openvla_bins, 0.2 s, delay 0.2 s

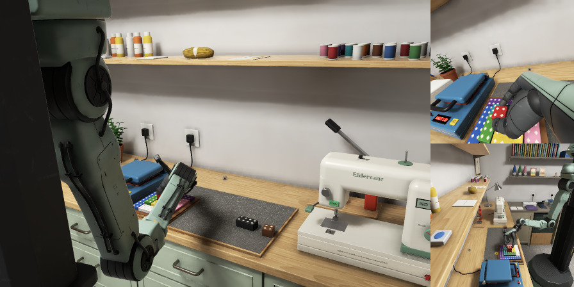R -191 168 1327, -63 51 58, 52 -28 81, 16, tips 19 31 148, 20 79 150, 8 54 76, -13 51 67. Base. Camera 632, -4 -95 -29

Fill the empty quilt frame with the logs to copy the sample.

128 135 130 128 129 128 2 128 128 128 128 128 128 128 128 128 128 128 128 128 128 128
